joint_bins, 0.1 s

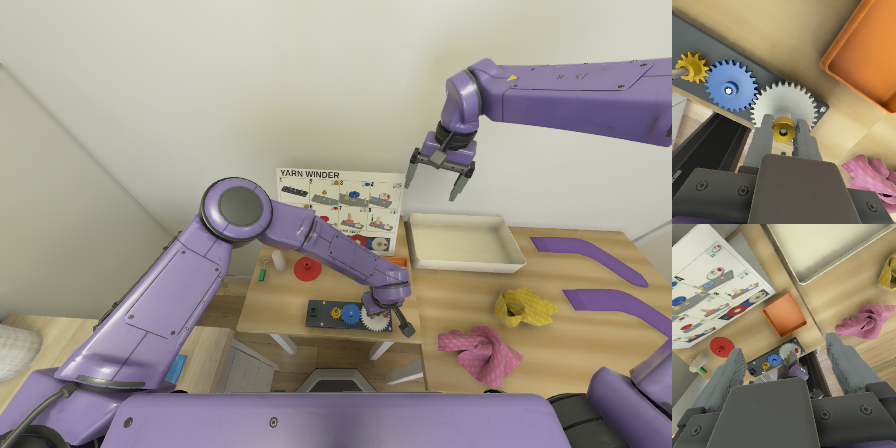R joints 149 28 29 94 116 86 -151, 520 -225 363, 0 0 -100, -42 -91 0, 94. L joints 102 -15 55 93 85 61 -79, 325 -119 64, 1 0 -100, 29 -96 0, 26. Torso joints 840. Base. Head 0 52. Camera 125 0 729, 62 0 -79, 0 -100 0

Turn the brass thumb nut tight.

128 128 128 128 128 128 128 255 128 128 128 128 129 128 82 1 128 128 128 128 128 128
